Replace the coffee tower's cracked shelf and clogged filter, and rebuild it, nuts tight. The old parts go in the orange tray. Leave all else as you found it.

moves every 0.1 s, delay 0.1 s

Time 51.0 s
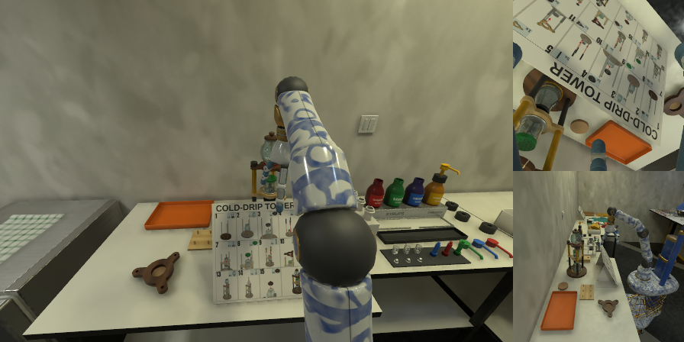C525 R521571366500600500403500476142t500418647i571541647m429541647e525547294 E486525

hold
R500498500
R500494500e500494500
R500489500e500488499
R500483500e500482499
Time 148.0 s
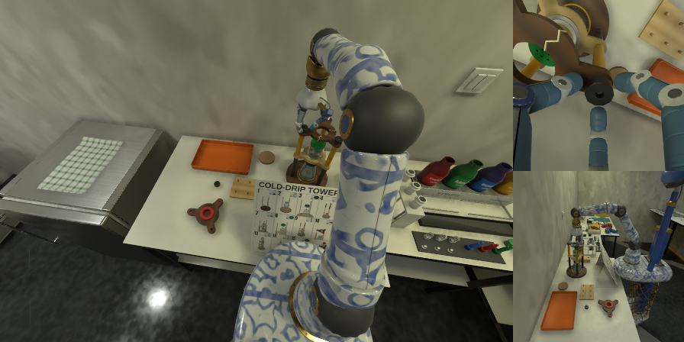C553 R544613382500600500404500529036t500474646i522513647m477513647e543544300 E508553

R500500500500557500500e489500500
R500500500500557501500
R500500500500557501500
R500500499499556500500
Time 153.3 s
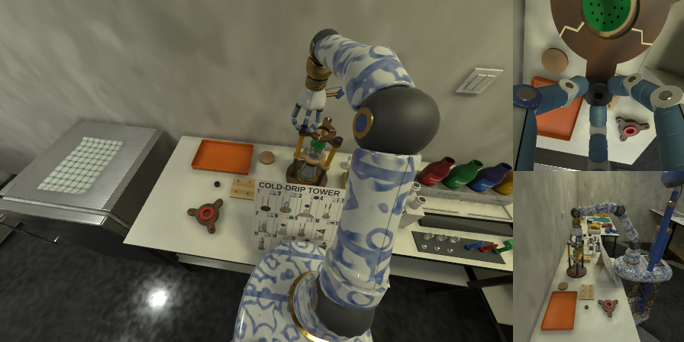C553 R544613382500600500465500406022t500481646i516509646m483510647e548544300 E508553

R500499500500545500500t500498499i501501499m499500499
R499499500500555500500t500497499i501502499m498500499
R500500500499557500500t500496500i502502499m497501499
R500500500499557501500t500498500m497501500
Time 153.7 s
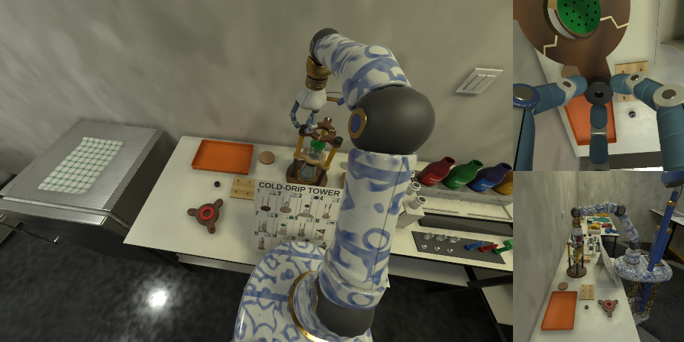C553 R544613382500600501421500438027t500478646i519510646m481511647e546544300 E508553

R500500500500557500500i503502500m497502500
R500500500500557500500t500499500
R500500500500558500500t500498501
R501500500500558500500
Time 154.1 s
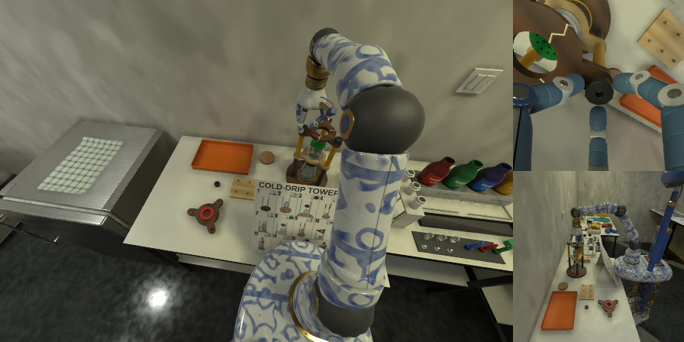C553 R544613382500600500400500506033t500476646i521512646m478512646e543544300 E508553

R500500499500557500500
R500500499500557501500
R500500500499557501500
R500500500499557501500e489503502
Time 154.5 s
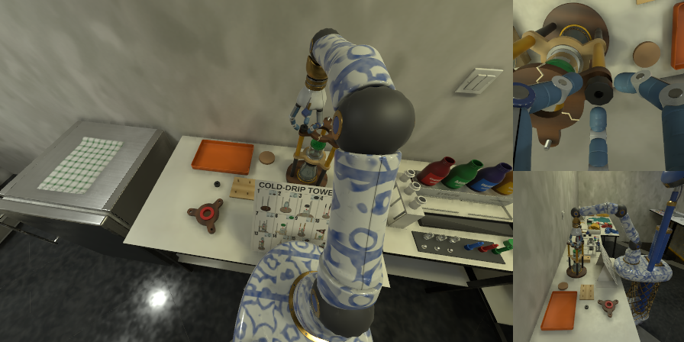C553 R544613382500600501446500584035t500474647i522513646m477513646e540544300 E508553

R500500500500557500500
R500500500500557500500
R500499500500557500500
R500500500499557500500
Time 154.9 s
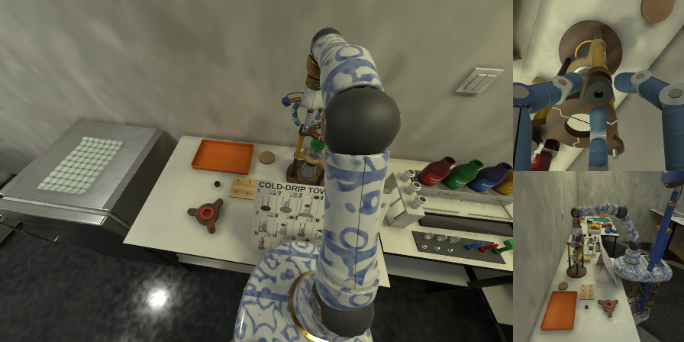C553 R544613382500600500527500596036t500474647i522513646m477513646e536544301 E508553

R500500500499557500500
R501500500500557500500
R500500500500557500500
R500500499500557500500
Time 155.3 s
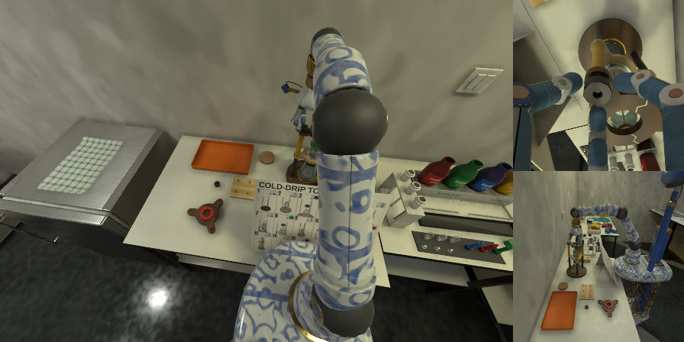C553 R544613382500600500589500545036t500474647i522513646m477513646e532545301 E508553

R500500500500558500500
R500500500500557500500
R500500500499557500500t500503500i499499500m502499500e487505503
R500500500499557500500t500505500i497498500m504498500
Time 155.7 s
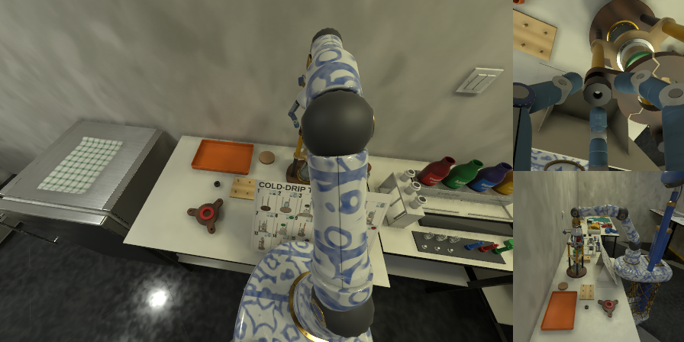C553 R544613382500600500596500474036t500474647i522513646m477513646e529546302 E508553

R500500500500553500500t500505500
R500500500500534500500t500505500i497498500m504498500
R500500500500509500500t500501500i497498500m504498500
R500500500500479500500i497498500m504498500
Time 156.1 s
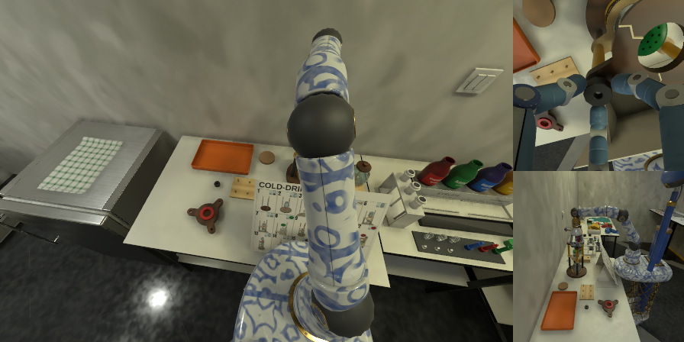C553 R544613382500600500551500414028t500478647i520511646m480511646e524548302 E508553

R501499499500456500500t500499500i497498501m501500500
R501499500500445500500t500504499i497498499m504498498
R500499501501442500500t500511495i489494494m513494493
R500499500501443500500t500517492i482489488m520489488
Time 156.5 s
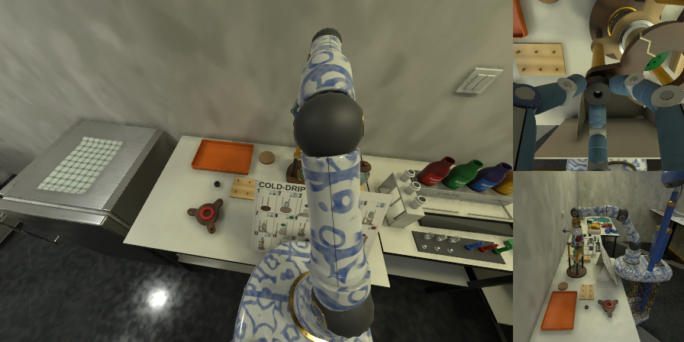C553 R544613382500600500585500447025t500479647i517511647m482510647e527547302 E508553

R500499500501443500500t500518491i481487487m522488487
R500499500500442500500t500517492i482487488
R500498500500443500500i483487489
R500498500501442500500m520488488
